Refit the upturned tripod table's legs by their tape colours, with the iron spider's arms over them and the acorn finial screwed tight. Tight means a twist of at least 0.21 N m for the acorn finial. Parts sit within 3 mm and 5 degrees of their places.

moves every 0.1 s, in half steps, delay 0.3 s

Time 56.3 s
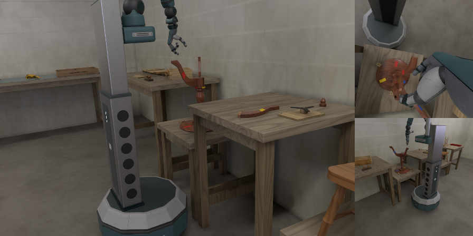C515 R509513716566575494430565529038t515511625i515583625m507544574e469377683

R536486459511556499500
R539488462511556499500
R544490466513554500500
R550492468513554500500
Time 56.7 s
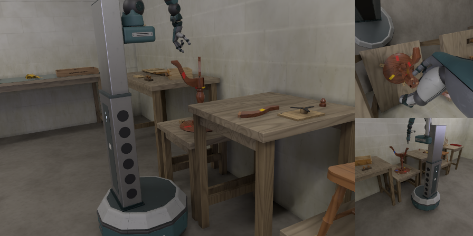C515 R516510707560576474448561559038t515511625i515583625m507544574e469375677

R556496467513554500500
R561498467513554498500
R561498465513554498500
R562498463513554498500
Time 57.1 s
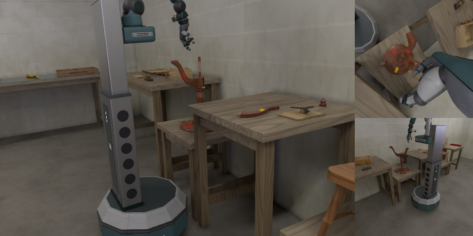C515 R525509700546579459477555580038t515511625i515583625m507544574e473375674

R563498461513554498500
R562498457514554496500
R561500452516554497500
R560498450516554497500
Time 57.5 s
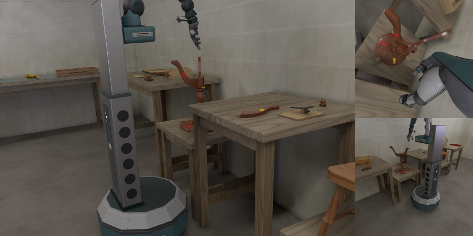C515 R537509692529583452512547588038t515511625i515583625m507544574e478377671

R557498447516552497500
R556498442516552497500
R555498440516552495500
R553500437516552495500
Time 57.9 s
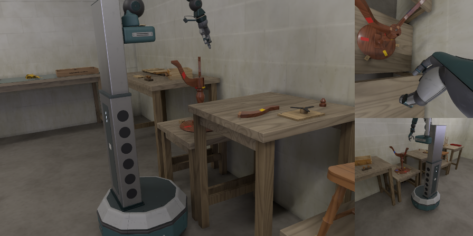C515 R549509683511588454547536580038t515511625i515583625m507544574e484379667

R553500433516552495500
R551506430517552493500
R553514426517552493500
R558528424517552493500
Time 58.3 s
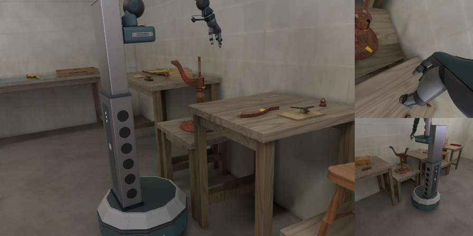C515 R560509670497593463576526559038t515511625i515583625m507544574e489381662

R563542421518552491500
R567556420518550491500
R567566420516546490500
R565572420516542490500
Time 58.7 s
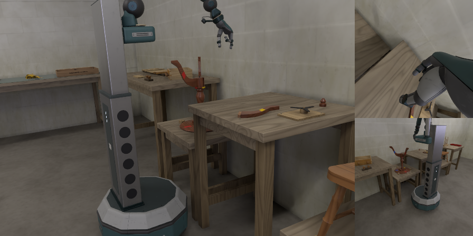C515 R572514656491597479595515528038t515511625i515583625m507544574e499387655

R561572419514542490500
R558572416514542490500
R554572414514540490500
R551572411514540488500
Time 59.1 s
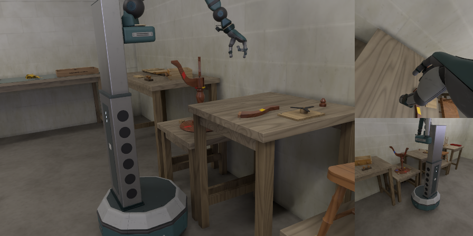C515 R586529640492599494600508497038t515511625i515583625m507544574e512401647

R547572410514540488500
R544572407514538488500
R542570406514538488500
R538568405514538488500
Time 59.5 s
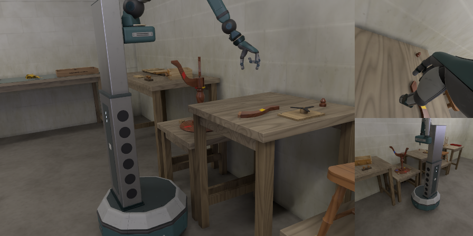C515 R598544622499600507595503468038t515511625i515583625m507544574e521419637

R534568404512536487500
R528562412511532487500
R521552425510526488500
R515538444507520492500
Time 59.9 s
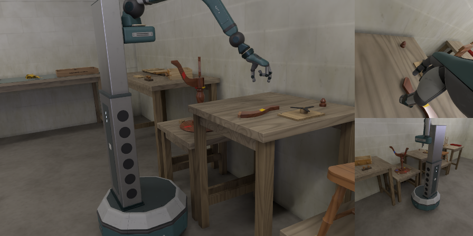C515 R607559603510598516582501443038t515511625i515583625m507544574e524438626

R510526461504514493500
R505514478
hold
R499500497
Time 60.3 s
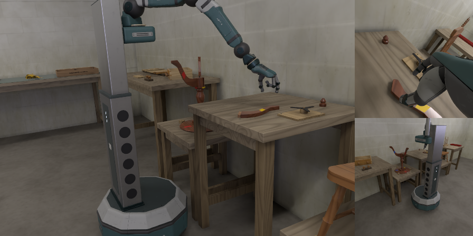C515 R611567591519596520572500431038t515511625i515583625m507544574e524452621

hold
R500502500
R501516503
R503536505
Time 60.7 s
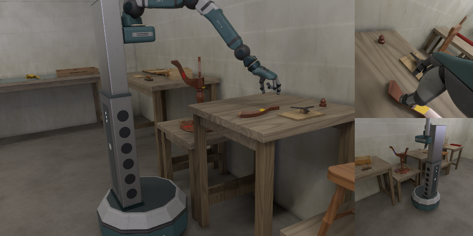C515 R611568589520596520572500430038t515511625i515583625m507544574e523453621

R504556508
R504568508
R502574507500500500500
R501570504500500500500
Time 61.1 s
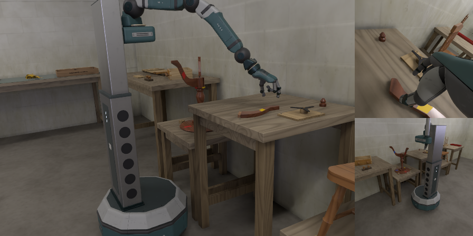C515 R611575590520596520572500430038t515511625i515583625m507544574e523460621

R499544502
R500516500
hold
hold
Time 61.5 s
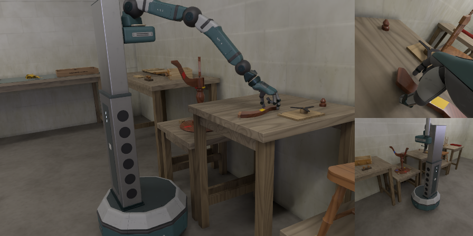C515 R612588591519596521572500431038t515510625i515583625m507544574e521476623

Rt500504500i500495500
R501502498
Ri501495500
Rt500504500i500495500
Ri500495500
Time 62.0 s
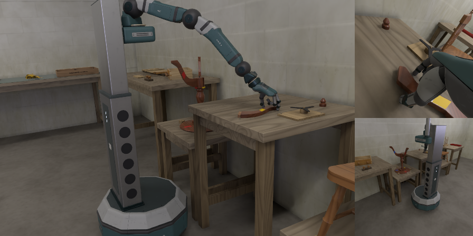C515 R612588591519596521572500431037t515510625i515581625m507544574e521476623

Rt500504500i500495500
Rt500505500i500494500
Ri500494500
Rt500505500i500494500
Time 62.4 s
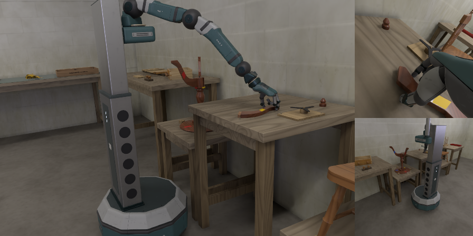C515 R612588591519596521572500431032t515512625i515575626m507544574e521476623

Rt500505500i500494500
Rt500506500i500494500
Rt500506500i500494500
Rt500506500i501493500
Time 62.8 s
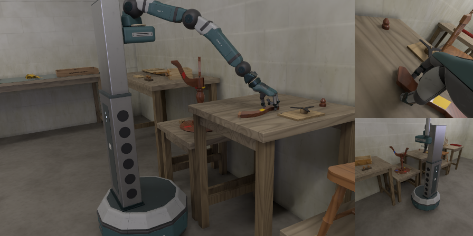C515 R612588591519596520572500431026t515515625i515569626m507544574e521476623

Rt500507500i501493500
Rt500504499i501495498
Rt500506498i501493497m500500498
Rm500500497
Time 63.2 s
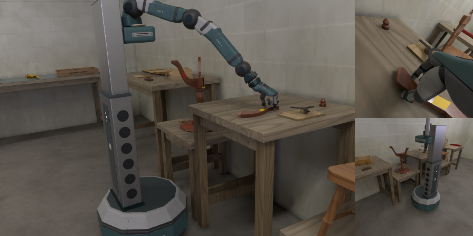C515 R612588591520596520572500431019t516520625i515564626m507544574e521476623

Rt499506499m500500497
R499498502499498502500m500500497
R493480508497494503500
R487454515494490505500i500495499m500500497
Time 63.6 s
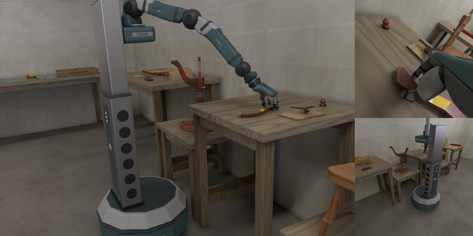C515 R612588591520596520572500431018t516520624i516563625m507544572e521477623

R478426518491484508500t500505499i500496499
R469408518488480511500t500506499i500495499
R465402512486478510500
R460402502486478510500i501494498m500500499
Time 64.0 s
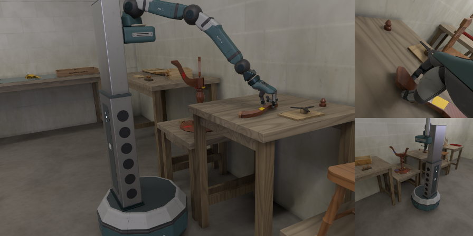C515 R610582593516597518576500435018t515520624i515563625m507544568e524462622

R456404486484480512500
R454410473484482512500
R452418460484484512500
R454424448484486510500
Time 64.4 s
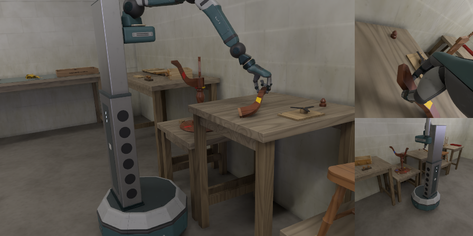C515 R602562594507599510585499447017t516521624i515562625m507544567e522437622

R455434436484490510500
R454442425487492508500
R458456413490502505500
R462466408495510503500
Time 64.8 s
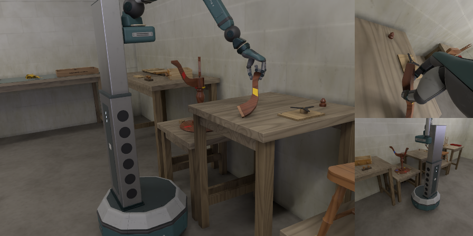C515 R592545584500600498590499456017t516521624i515562625m507544567e515422618

R464468420499512502500
R470466436499510502500
R478464457500508500500
R485468474
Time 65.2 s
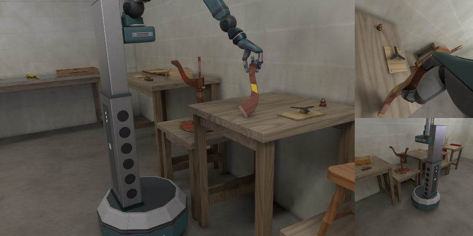C515 R583536566496600492589500454017t516521624i516562625m507544567e509417612

R492482487500502500500
R497492495
hold
hold
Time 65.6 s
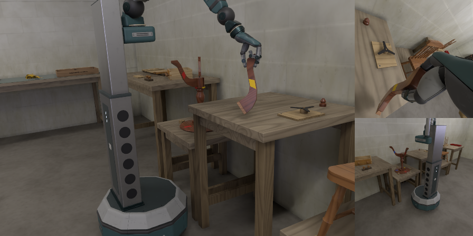C515 R579530559496600492586500450017t515521624i516562625m507544567e505413610

R499498523503500503500t501508499i500494499
R500496548509500505500t502514497i502488496
R497492575514500509500t502521495i503481493m500500498
R496490593518500510500t502521495i503480493
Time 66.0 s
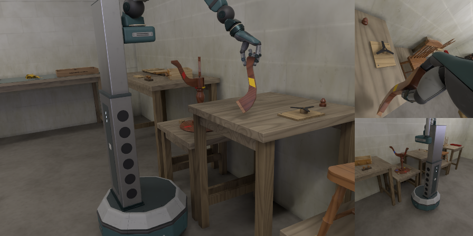C515 R579529559496600493586500450017t515521624i516562625m507544567e505413611

R495490601518502510500m500501498
R499490602518502510500m500501498
R503490604517502512500
R509490605517502512500
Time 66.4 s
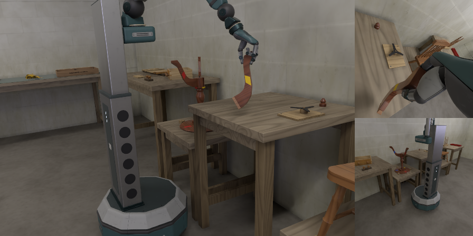C515 R578528576490599503586510450015t516522624i515561625m507544565e506407618

R514488603516504509500
R518488604514504509500
R518488604512502508500
R515488605512504510500
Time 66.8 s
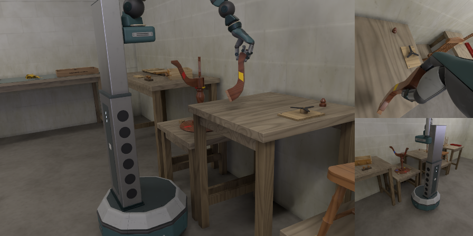C515 R578526598483597516584523451016t516522624i515560625m507545564e508403627

R511488606512504510500
R507488605512504510500
R502488606510504509500
R498488606509504511500
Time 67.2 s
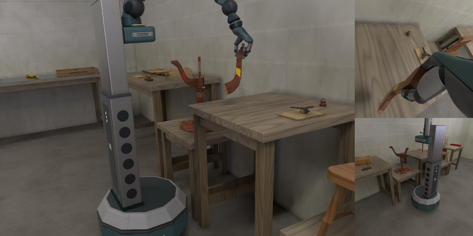C515 R581523620477594525581533451015t516522624i515560625m507545563e510401637

R494488605509504511500
R490488604507504513500
R486488605507504513500
R482486605505506512500
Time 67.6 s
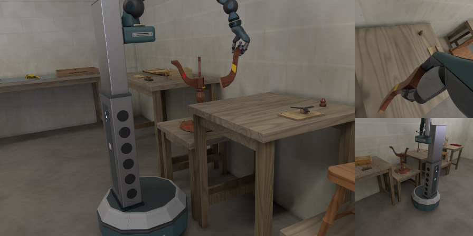C515 R581521642471590532577542451015t516522624i515560625m507545563e510399647

R476486604505506512500
R473488600502504513500
R469488599502504513500
R469486599500504513500
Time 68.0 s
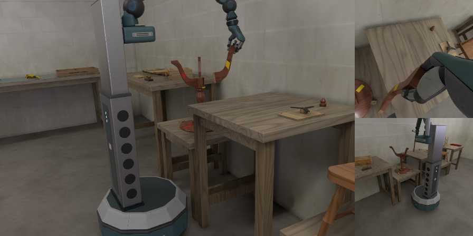C515 R577518664465586537571550451015t516522624i515560625m507545563e509397657

R473486600501504511500
R480488603500504508500
R490488604500504506500
R498490600499504504500
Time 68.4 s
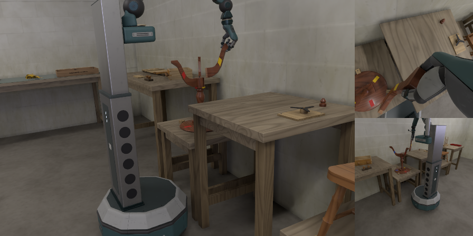C515 R570515685458582539565557449015t516522624i515560625m507545563e507396667

R503496589499504502500
R504504575
R503518545
R501526517
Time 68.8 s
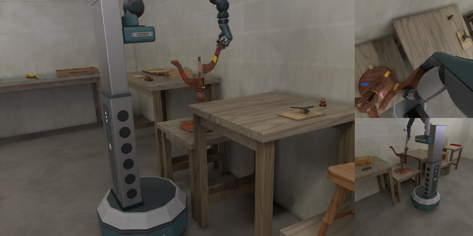C515 R569513707456580540561559447015t516522624i515560625m507545563e507398677

R499518502
R500506500
hold
R500500500500500500500
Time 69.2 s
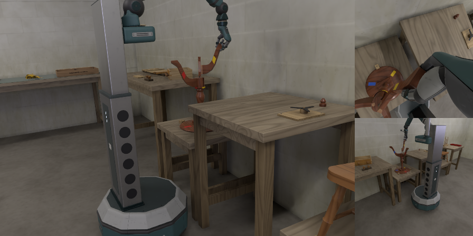C515 R569517715456580541560560447015t516522624i515560625m507545563e508402681

hold
hold
R499502497
R498504499501500498500
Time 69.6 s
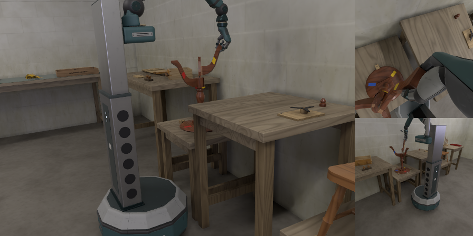C515 R569518715457580541560560447015t516522624i515560625m507545563e508402681

R497508501501498496500
R497510503501498496500
R496510501501498496500
R497506501
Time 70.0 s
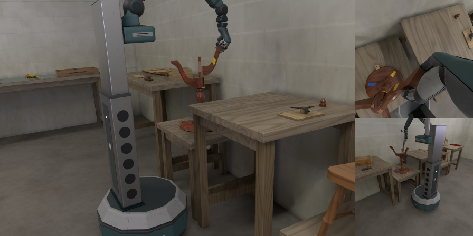C515 R569518715457581541561559447015t516522624i515560625m507545563e508402681

hold
hold
hold
hold
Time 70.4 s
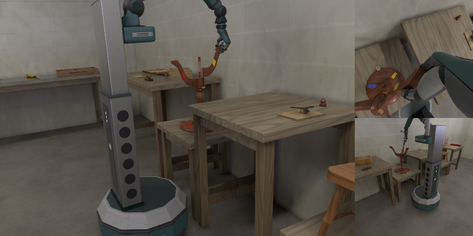C515 R568520715458581541563558449015t516522624i515560625m507545563e508402681

hold
R500502500
R500504500
R500504500
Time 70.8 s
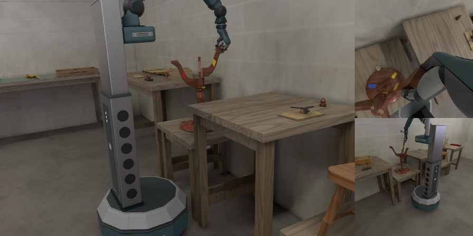C515 R568520715458581541563558449015t516522624i515560625m507545563e508402681

R500504500
R500504500
R500506500
R500508500
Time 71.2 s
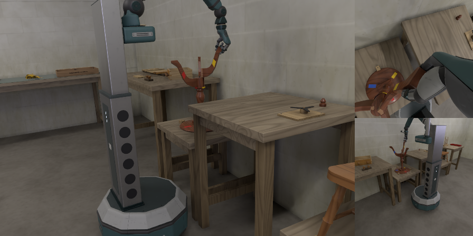C515 R568521715458581541563558449015t516522624i515560625m507545563e509403681

R500510500
R500512500
R500514500
hold
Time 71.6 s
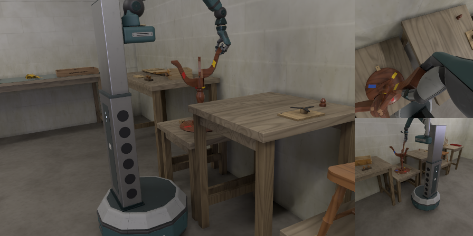C515 R568523715458581541563558449015t516522624i515560625m507545563e509404681

hold
hold
R498500499t501516496i503486495m500500499
R501502498t500506499i501495499m500500499
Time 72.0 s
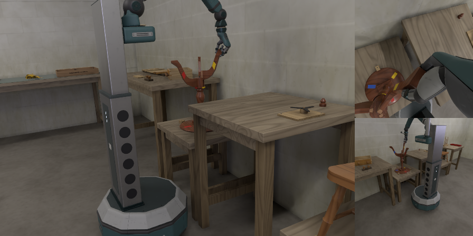C515 R568525716458581541563558449015t516522624i515560625m507545563e510405682

R501504496t500499500i500501500m500500501
R502504494t500499500m500500501
R501504496500502500500
R501506496
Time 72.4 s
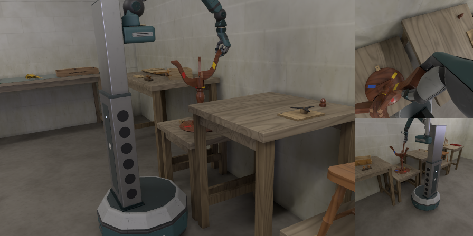C515 R568525715458581541563558449017t516522624i516561626m507545563e510405682

R501506496
R501508496
R501508498
R500510500
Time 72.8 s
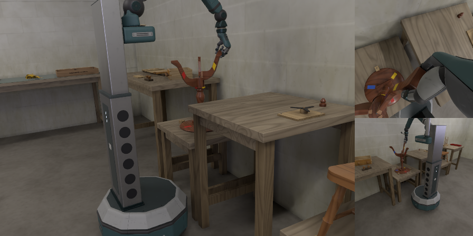C515 R569527714459581541562558448019t516520624i515563625m507545564e511406681

R500510500
R500510500i500498499
R500510500
R500510500
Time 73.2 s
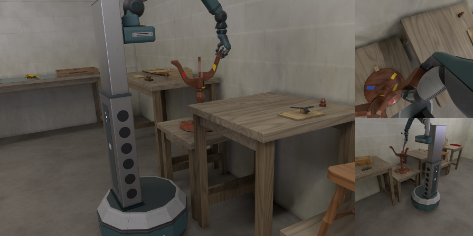C515 R569529714459581541562558448019t516520624i515563625m507545564e512407682

R500510500t500501500
R501510498t499503500i500499500m499499511
R501510498t500508499i501495499m499499509
R500510500t500512498i501491497m500500504
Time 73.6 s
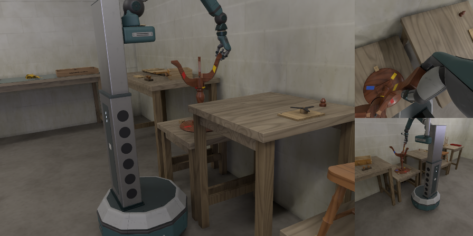C515 R569531714459581541562558448019t516520624i515562625m507545564e512408682

R500510500i501490497m500500497
R500510500t500507499i501493498
R501510498t500505499i501496499m500500497
R500510500t500503499i500497499m500500497
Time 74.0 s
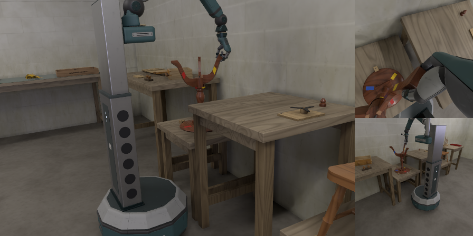C515 R569533714459581541562558448015t516523624i515562625m506544571e513410682

R500510500t500502500i500498500
R498512499m499500500
R501510498t501504500i501495499m500500501
R501510498t500503500i500497499
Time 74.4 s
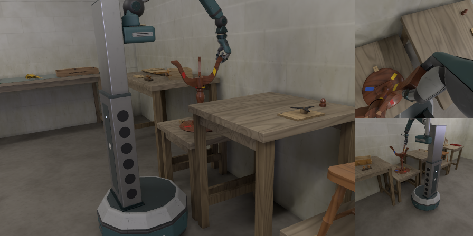C515 R569535714459581541562558448016t516522624i515563625m506544567e514411683

R500508500t500502499m500500501
R500506500i500499499m500500502
Rt500501500
Rt500502500i500496499m500500502
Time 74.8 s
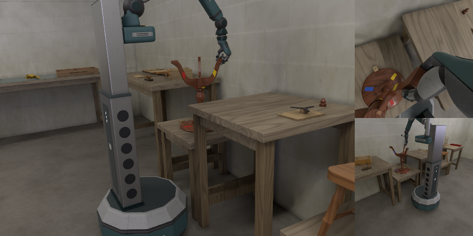C515 R569538714459581541562558448017t516522625i515563625m506544567e515413683

Rt500506499i501492498m500500501
Rt500507499m500500499
Rt500502500i500498500m500500499
R495498494t500498500i500502500
R486488472500504500500t500496500i500504500
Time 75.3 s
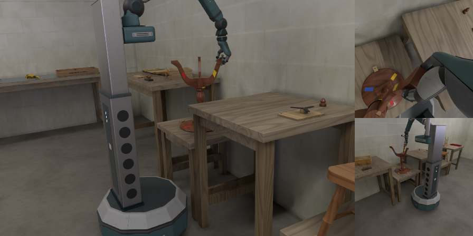C515 R569538714459581541562558448016t516522624i515563625m506544569e515413683

R476474455500508500500t500494500i500506500
R482452465t500487500i500519500m500500502
R492436485500502500500t500492500i500516500m500499503
R499428497m500500504
R500432500i500503500m500500503
